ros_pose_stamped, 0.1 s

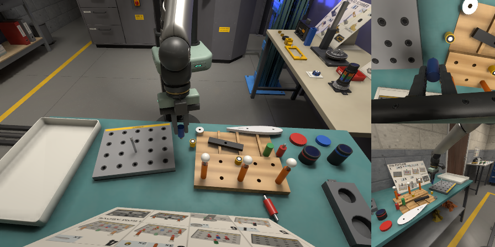R 663 -121 129, 18 -1 -98, 9 100 0, 20. Base. Camera 1044 -209 538, -69 19 -70, 27 96 -1
pose: {position: {x: 0.6627, y: -0.1211, z: 0.1288}, orientation: {x: 0.044, y: 0.995, z: -0.003, w: 0.090}}
gripper: {position: 0.0203}
base: {forward: 0.0000, left: 0.0000, turn_left: 0.000}

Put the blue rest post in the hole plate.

pose: {position: {x: 0.6342, y: -0.1718, z: 0.1228}, orientation: {x: 0.052, y: 0.995, z: -0.008, w: 0.086}}
gripper: {position: 0.0000}
